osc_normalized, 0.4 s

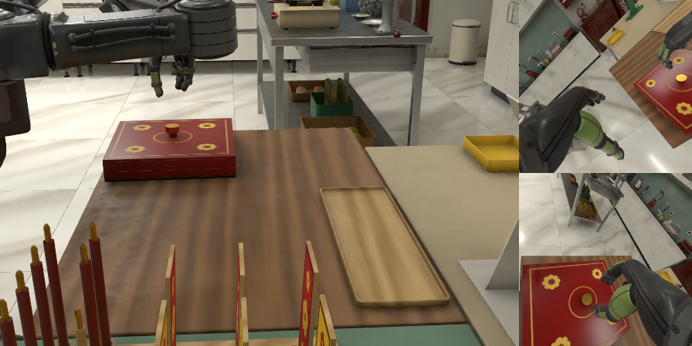R 430 29 161, 0 5 -100, 95 32 1, 47, tips 15 15 125, 24 77 126, 7 78 125, -9 40 66, -21 39 59. L 500 275 275, 1 0 -100, -82 57 0, 96, tips 15 12 123, 21 -106 124, 4 -106 125, -13 -107 122, -28 -104 102. Base. Camera -118 -1213 495, 49 79 -37, 85 -53 -1

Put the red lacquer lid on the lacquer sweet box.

done
